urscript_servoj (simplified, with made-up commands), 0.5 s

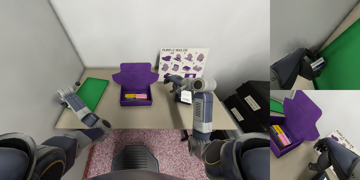R joints 48 27 -37 110 39 -84 -18, 508 -231 979, 19 8 -98, 90 38 21, 55, tips 15 12 124, 21 82 125, 4 82 125, -13 83 122, -27 85 109. L joints -7 32 54 81 -42 -66 26, 469 501 828, 0 0 -100, -31 -95 0, 37, tips 15 -20 125, 24 -73 125, 6 -73 125, -10 -40 66, -22 -39 59. Torso joints 605. Base. Head 0 52. Camera 109 0 1459, 61 0 -79, 0 -100 0
right: servoj([0.8461, 0.4708, -0.6455, 1.9209, 0.6750, -1.4639, -0.3149])
right: rq_move(109)
right: set_thumb([0.015, 0.012, 0.124])
right: set_index([0.021, 0.082, 0.125])
right: set_middle([0.004, 0.082, 0.125])
right: set_ring([-0.013, 0.083, 0.122])
right: set_little([-0.027, 0.085, 0.109])
left: servoj([-0.1204, 0.5623, 0.9489, 1.4157, -0.7253, -1.1567, 0.4519])
left: rq_move(155)
left: set_thumb([0.015, -0.020, 0.125])
left: set_index([0.024, -0.073, 0.125])
left: set_middle([0.006, -0.073, 0.125])
left: set_ring([-0.010, -0.040, 0.066])
left: set_little([-0.022, -0.039, 0.059])
set_torso([0.605])
set_base([0.000, 0.000, 0.0000])
set_head([-0.0005, 0.9075])

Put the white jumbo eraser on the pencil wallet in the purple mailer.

right: servoj([0.8457, 0.4714, -0.6456, 1.9200, 0.6749, -1.4636, -0.3146])
right: rq_move(108)
right: set_thumb([0.015, 0.013, 0.124])
right: set_index([0.021, 0.081, 0.125])
right: set_little([-0.027, 0.084, 0.109])
left: servoj([-0.1415, 0.5368, 0.9535, 1.4138, -0.7205, -1.1449, 0.4792])
left: set_little([-0.021, -0.039, 0.060])
set_base([0.000, 0.000, -0.0001])
set_head([0.0008, 0.9068])
